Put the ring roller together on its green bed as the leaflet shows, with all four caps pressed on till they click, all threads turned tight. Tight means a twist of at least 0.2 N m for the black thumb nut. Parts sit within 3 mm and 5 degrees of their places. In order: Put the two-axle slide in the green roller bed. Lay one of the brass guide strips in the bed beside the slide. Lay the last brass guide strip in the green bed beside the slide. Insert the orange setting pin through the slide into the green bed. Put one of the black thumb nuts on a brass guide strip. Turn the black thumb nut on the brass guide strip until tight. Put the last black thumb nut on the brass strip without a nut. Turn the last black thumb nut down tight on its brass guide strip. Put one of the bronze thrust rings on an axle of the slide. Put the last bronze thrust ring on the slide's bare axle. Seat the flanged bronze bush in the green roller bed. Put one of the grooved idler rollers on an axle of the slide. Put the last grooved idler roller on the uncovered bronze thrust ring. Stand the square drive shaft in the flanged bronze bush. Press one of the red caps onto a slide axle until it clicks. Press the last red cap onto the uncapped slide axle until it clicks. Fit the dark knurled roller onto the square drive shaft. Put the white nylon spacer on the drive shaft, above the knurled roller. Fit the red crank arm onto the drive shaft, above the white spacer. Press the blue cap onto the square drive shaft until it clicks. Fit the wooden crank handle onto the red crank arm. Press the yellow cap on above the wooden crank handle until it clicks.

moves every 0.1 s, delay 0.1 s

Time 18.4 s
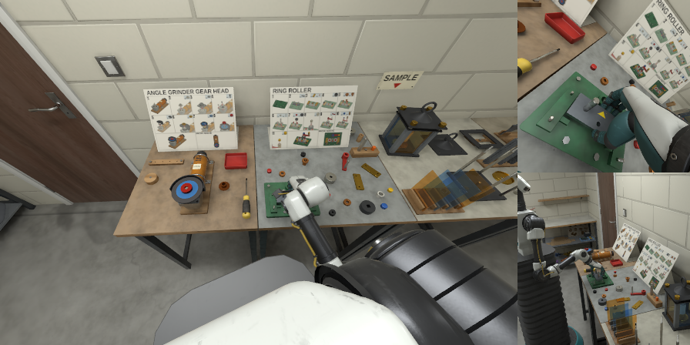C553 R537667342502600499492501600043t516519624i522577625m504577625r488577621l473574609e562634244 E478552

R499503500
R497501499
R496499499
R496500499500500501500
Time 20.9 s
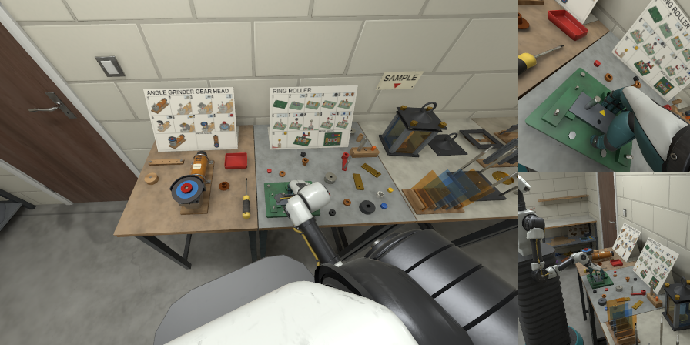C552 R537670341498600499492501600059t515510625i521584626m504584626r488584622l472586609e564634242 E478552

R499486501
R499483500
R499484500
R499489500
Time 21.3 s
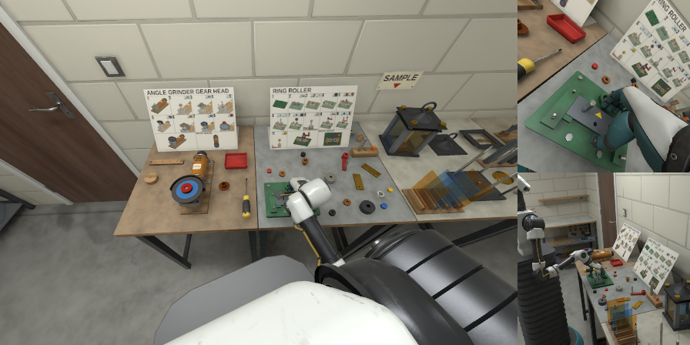C552 R537665341498600499492501600058t515510625i521583626m504583626r488584622l472586609e565633244 E478552

hold
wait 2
Ri500502500m500499499
Rt500495500i499507500m500488496r500493499l500499500
Rt500487500i497515500m501470480r500473488l502483499
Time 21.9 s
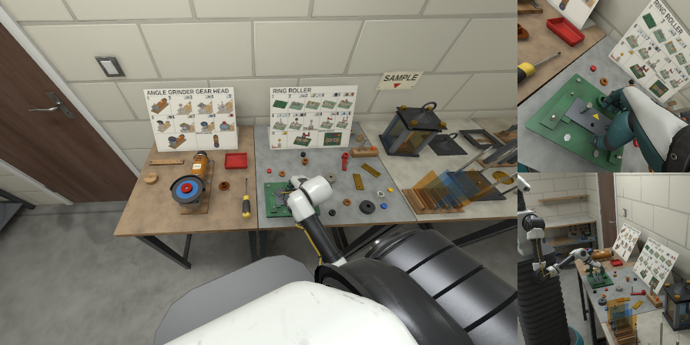C552 R537664341498600499492501600058t515510625i521584626m504582625r488584622l472586609e566633244 E478552

Rt500481499i495518499m502465463r501461469l506459485
Rt500484498i496514497m502476460r502467455l506458464
R499499500t500491498r501484459l503476455
Ri499503499r501497478l500494468
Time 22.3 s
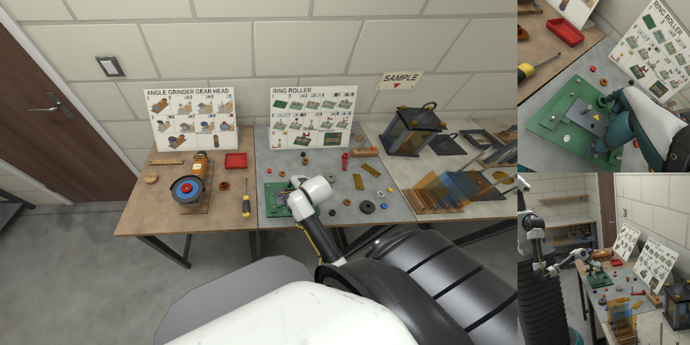C553 R537664341498600499492501600069t515490624i516604624m506544583r489540581l478540583e566633244 E478552

Rm500500494l500500489
Rr501500498l501500498
Rl501500498
Rr500500499
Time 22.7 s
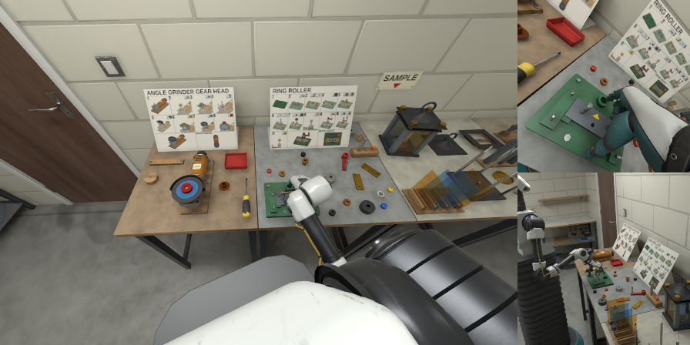C552 R537664341498600499492501600072t515488623i515606623m506544574r490540567l479539561e565633244 E478552

hold
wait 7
R506490503500495500500t500513502i500486502
R514482506500490500500t500516500i500482498
R520483508501483500500t500515497i500485495
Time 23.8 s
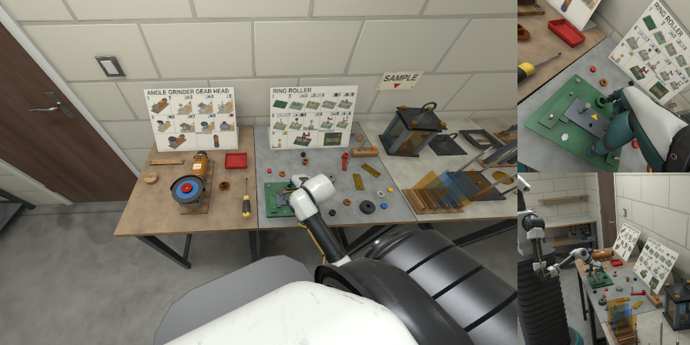C552 R541659343498600499483501599050t515502624i515589623m506544574r490540566l479539560e575630247 E478552

R522490509500479500500t500510491i500486483
R523495510500475500500t501512484i501489486
R524501514500472499500t501510486i500497492
R527507517501470499500t500505492i501498498
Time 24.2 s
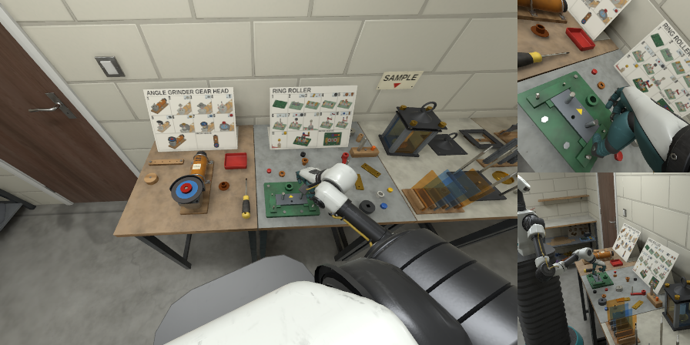C552 R549659347500600499454501589031t516515609i516578609m506544574r490540566l479539560e604608258 E478552

R526514517501474500500t499499500i500500499
R521519514501481500500t500505499i501493497m500500498r500500498l500500498
R512515509501489500500t500501500i500498499m501500500r500500499l500500499
R504507503t501505499i501495499m500500499r500500499l500500499
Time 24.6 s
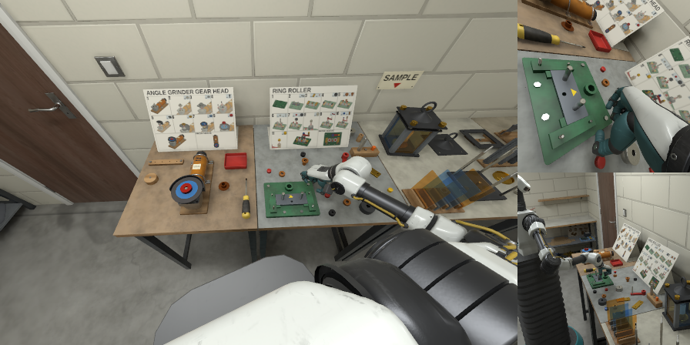C553 R558665352500600500430500572025t516518607i517574607m506544574r490540565l478540559e609599265 E478552

Rt500499499i499502501m500500501r500500501l500500501
hold
hold
Ri500501500
hold
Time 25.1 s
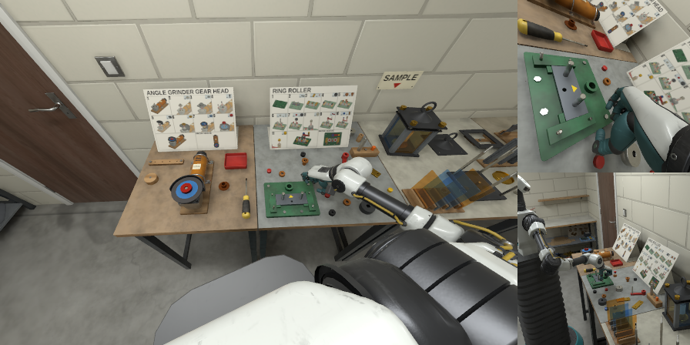C553 R558666352500600500430500572027t516518606i516575607m506544574r490540566l478540560e609599265 E478552

R500499500
hold
hold
R499499501
hold
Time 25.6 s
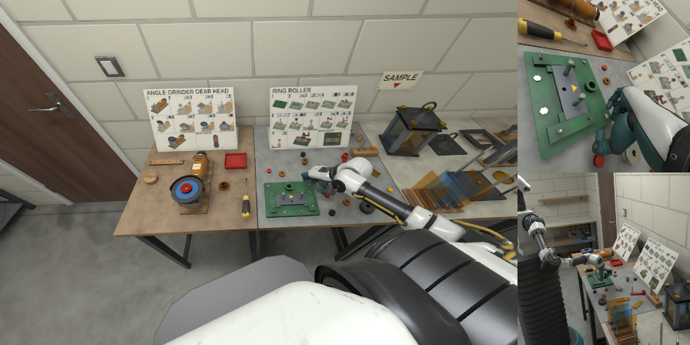C553 R558666352500600500430500572027t516518606i516576607m506544574r490540566l478540560e609599266 E478552

hold
B500499500
B498494501
B495485501
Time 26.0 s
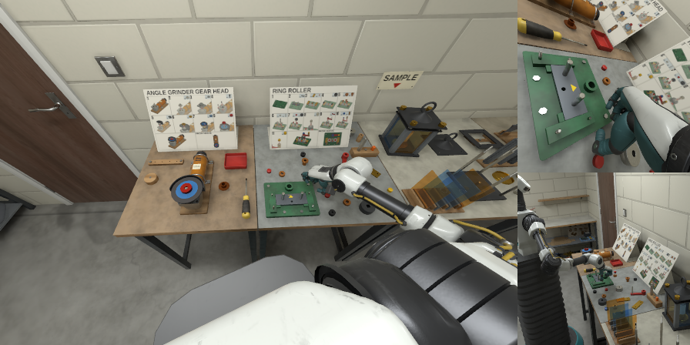C553 R559666352501600500430500572027t516518606i516576607m506544574r490540566l478540560e610599265 E478552

B492477502
B490471502
R501499499 B490469503
B490471502
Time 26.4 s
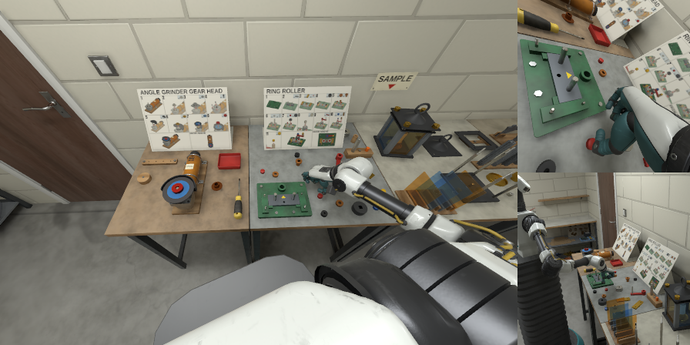C552 R559666353500600500431500572027t516518606i516576607m506544574r490540566l478540560e609599266 E478552

B492476502
B495484501
hold
hold
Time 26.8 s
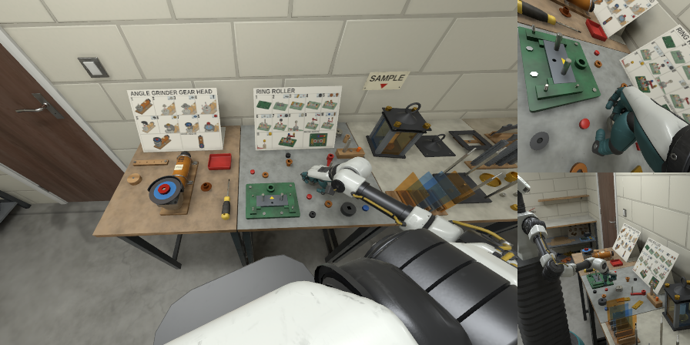C553 R557666352500600500431500572027t516518606i516576607m506544574r490540566l478540560e607599265 E478552

hold
hold
hold
hold
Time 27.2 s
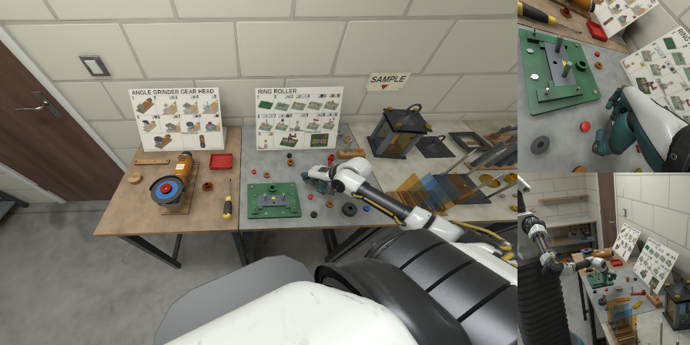C553 R558666352500600500430500572027t516518606i516576607m506544574r490540566l478540560e610599266 E478552

hold
hold
hold
hold
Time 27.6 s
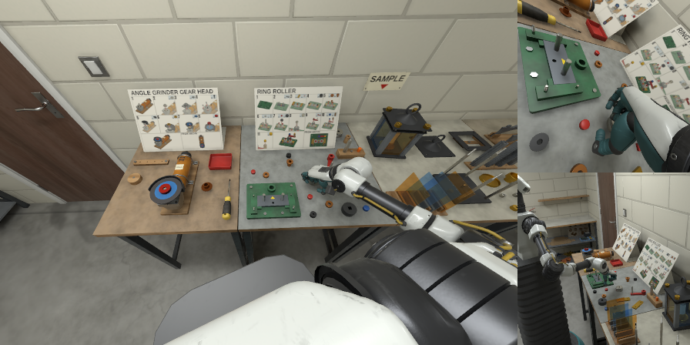C553 R558666352500600500430500572027t516518606i516576607m506544574r490540566l478540560e609599265 E478552

hold
R508500504500493500500
R518501508500485500500
R526501512500479500500
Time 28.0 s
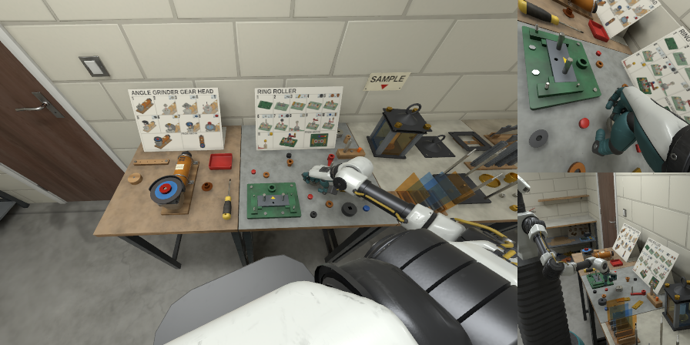C552 R562666354501600500424500565027t516518606i516576607m506544574r490540566l478540560e611596269 E478552

R527501513500475500500
R530502513500473500500
R537502513500472500500
R543504512500474500500
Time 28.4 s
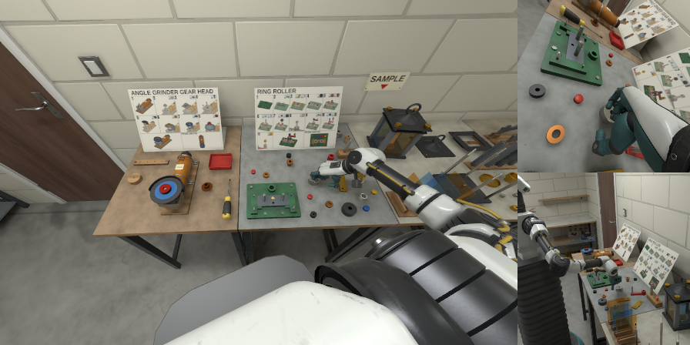C553 R575668359500600500406500535027t516518606i516576607m506544574r490540566l478540560e607596277 E478552

R545507510500481500500
R542511508499489500500
R538513507499494499500
R529514506500495499500
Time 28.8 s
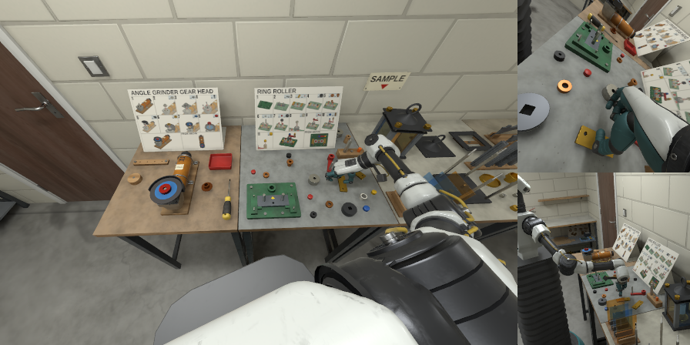C553 R592672363499600500401499516027t516518606i516576607m506544574r490540566l478540560e597600289 E478552

R518513503500495499500
R507507500500496499500
hold
hold
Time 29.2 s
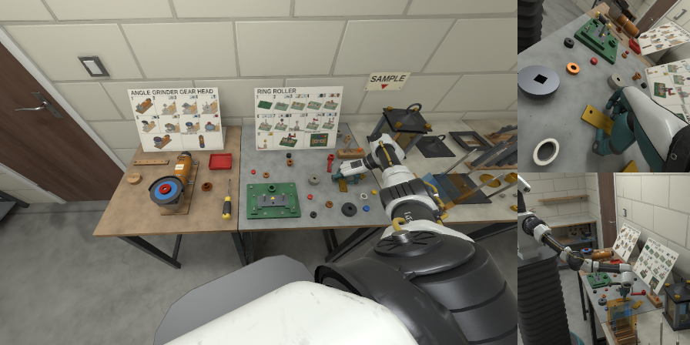C553 R597676364499600500401499511027t516518606i516576607m506544574r490540566l478540560e589599298 E478552

R499498497
hold
R501496500500505499500
R504492503500513499500
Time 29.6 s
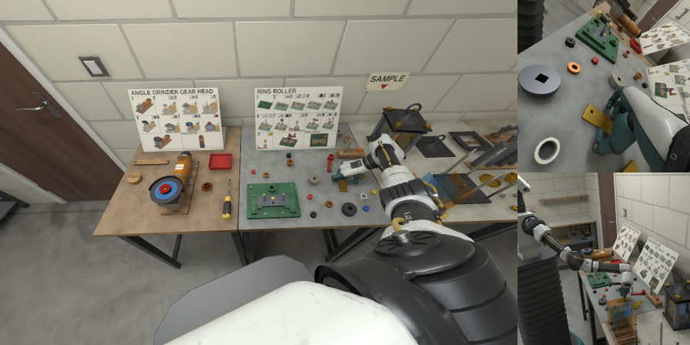C553 R597676365500600500401500513027t516518606i516576607m506544574r490540566l478540560e590600297 E478552

R508490505500523500500
R510489506500532500500
R510491506501537500500
R509493507501538500500
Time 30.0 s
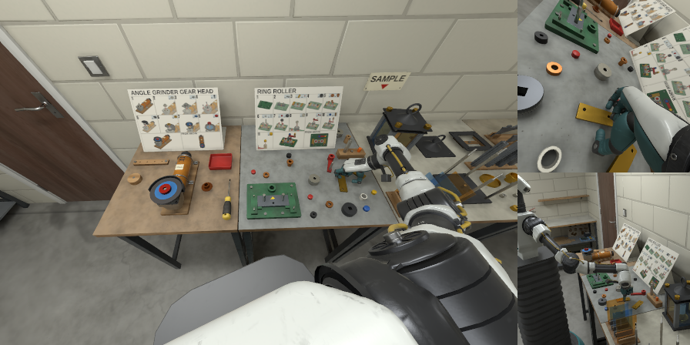C553 R601673368501600499413501550027t516518606i516576607m506544574r490540566l478540560e601597286 E478552

R508495508501538500500
R509496509501539500500
R509496509501538500500
R509496509501535500500
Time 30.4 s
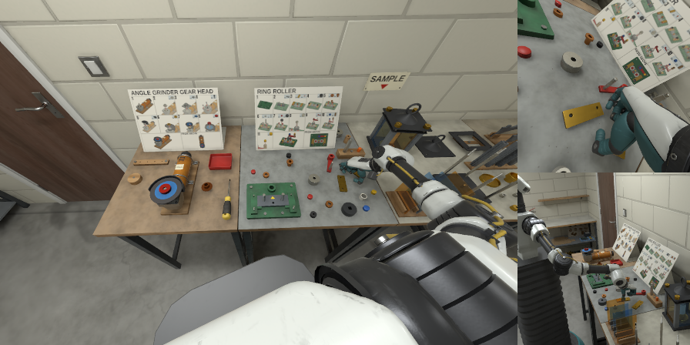C553 R605672371500600499450501587027t516518606i516576607m506544574r490540566l478540560e608594277 E478552

R510497509501534500500
R510498509501534500500
R511498509501535500500
R511498509500536499500
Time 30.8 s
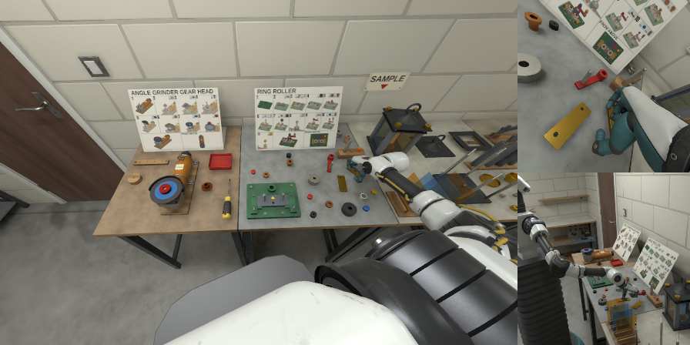C553 R609672375499600500495500600027t516518606i516576607m506544574r490540566l478540560e607598274 E478552

R512500509500538499500
R512501509500539499500
R512503509500539499500
R512505509500539499500
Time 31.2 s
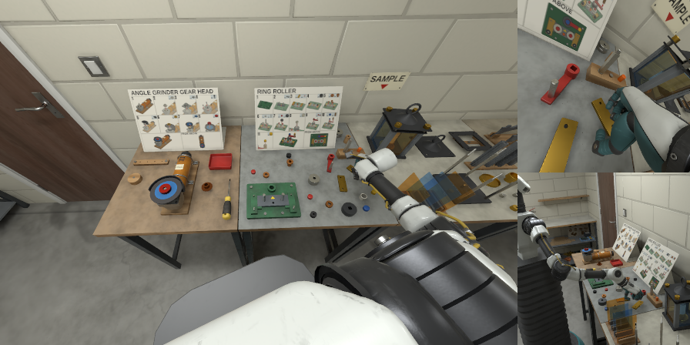C553 R615673379499600500551500586027t516518606i516576607m506544574r490540566l478540560e598608277 E478552

R511507507500537499500
R508507505500530499500
R505506503499521499500
R502503501499511499500
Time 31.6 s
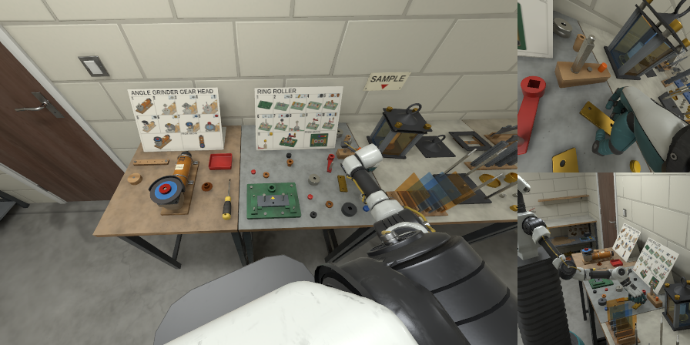C553 R619676381499600500578500563027t516518606i516576607m506544574r490540566l478540560e586613286 E478552

hold
R499499498
hold
hold
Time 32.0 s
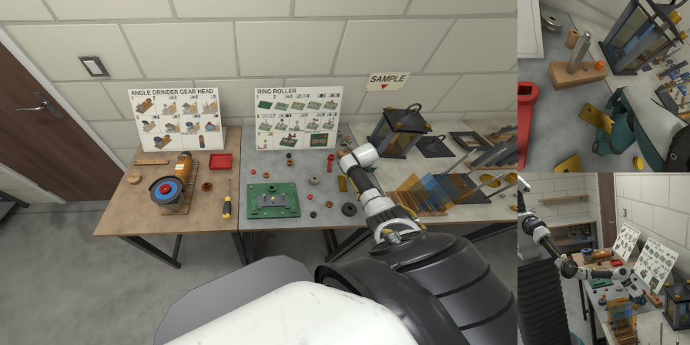C553 R619676381500600500580500560027t516518606i516576607m506544574r490540566l478540560e584613287 E478552

hold
hold
R499497498
hold
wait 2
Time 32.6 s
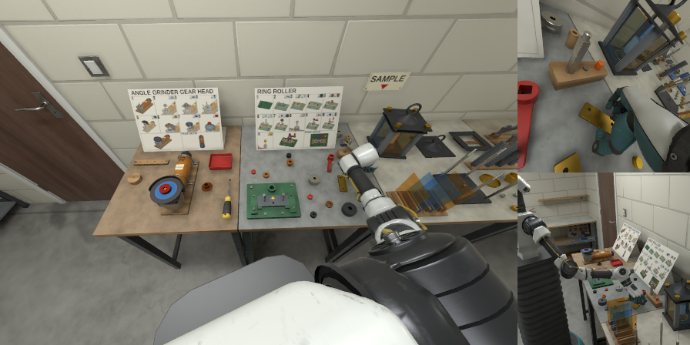C553 R619676381500600500580500560027t516518606i516576607m506544574r490540566l478540560e585613287 E478552

R500505498t501505500i501495500
R500511497
R500511497i500495500
R499504499t500502500i500495500
R499500499i500495500
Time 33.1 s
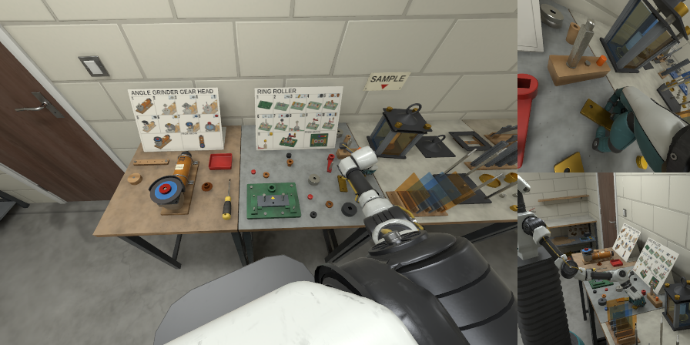C553 R619680381500600500580500560020t517522606i517570607m506544574r490540566l478540560e583614287 E478552

Rt500502500i500501500
Ri500502500
Rt500503499i500496499m500500499r500500499l501500499
R499496499t500506498i501491498m500500497r500500497l501500497
R499491499t501509497i502488496
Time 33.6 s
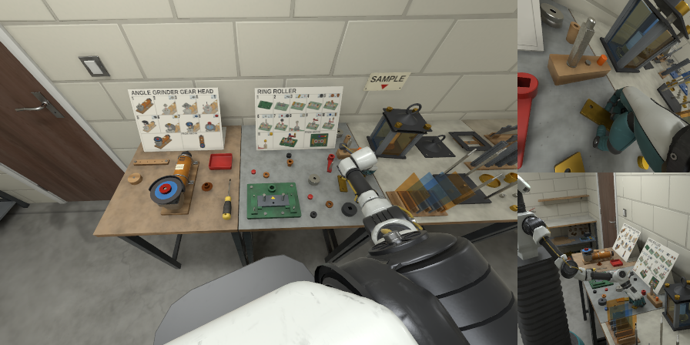C553 R619680380500600500580500560016t517524606i517567607m506544572r490540564l479540558e583614287 E478552

R499487499m500500497r500500497l501500497
R498481499501501499500t501511496i502488495m500500497r500500497
R488469495500504500500m500500497r500500497l500500498
R475457490500507500500m500500497r500500497l500500498
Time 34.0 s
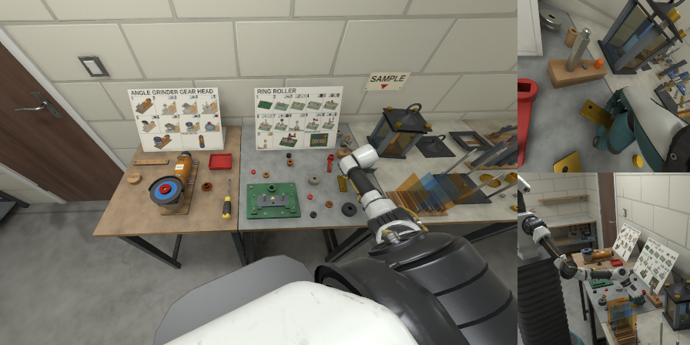C553 R617673380500600500581500558016t517525607i517567608m506544569r490540561l479540556e586613284 E478552

R461457487500509500500m500500497r500500497l500500498
R450466486500510500500
R444475487499510500500m500500497r500501498l500501498
R442482488499509500500
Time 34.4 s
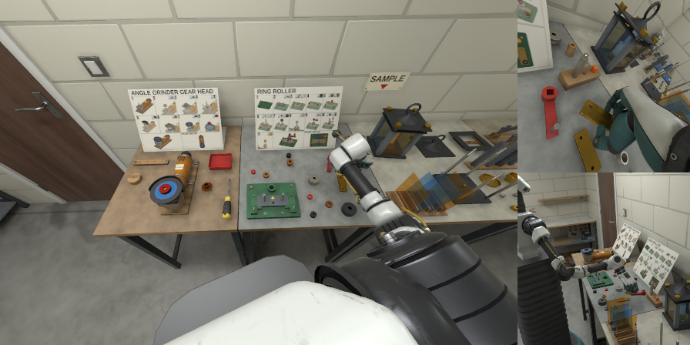C553 R600660375501600501588499547016t517525607i517567608m506544565r490540558l479540553e585616281 E478552

R443496488499510501500
R446508487500510501500m500501498r499501499l500501499
R458518489500508500500
R472519491500505500500
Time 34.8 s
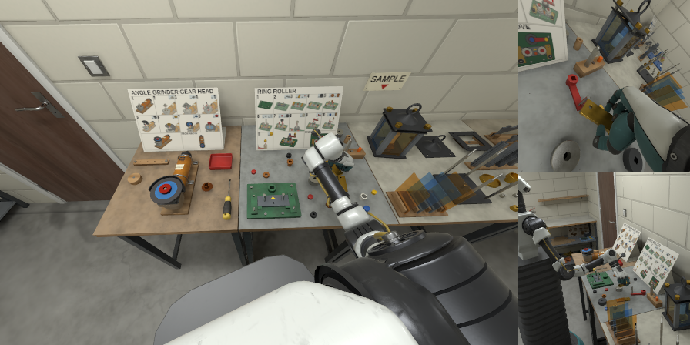C553 R579663370501600500594499535016t517525607i517567608m506545563r490541557l478542552e569625281 E478552

R486512495r500502499
hold
hold
R499498499
